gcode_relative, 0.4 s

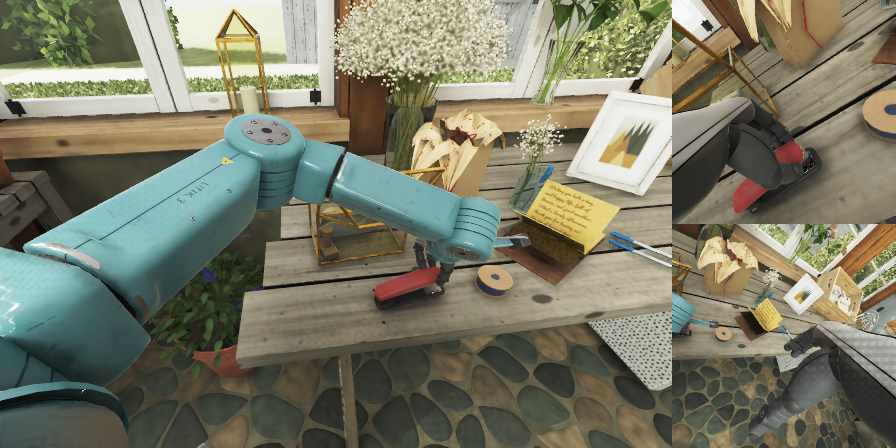R 461 -129 1179, 0 0 -100, 100 0 0, 96, tips 15 -12 123, 21 106 124, 4 106 125. L 616 132 828, 9 -15 -99, -64 -77 6, 27, tips 15 -24 124, 22 -65 125, 4 -68 125. Camera 184 52 1265, 62 47 -62, 60 -80 0

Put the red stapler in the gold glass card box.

T2 G91 G1 X-16.4 Y-11.2 Z71.6 A1.6 B0.6 C1.5 S12.3
T2 M100 (middle) 0.8 1.3 0.2
